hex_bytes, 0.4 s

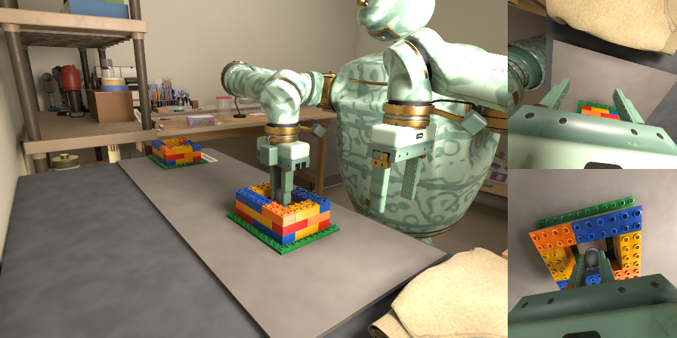R 58 249 598, 1 100 0, 59 0 -81, 21. L 230 195 463, 0 100 0, -81 0 -59, 80. Base. Camera 323, 0 30 95, 100 0 0

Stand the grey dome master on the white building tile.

800800938800800800FEE80080080080080080045A800800800
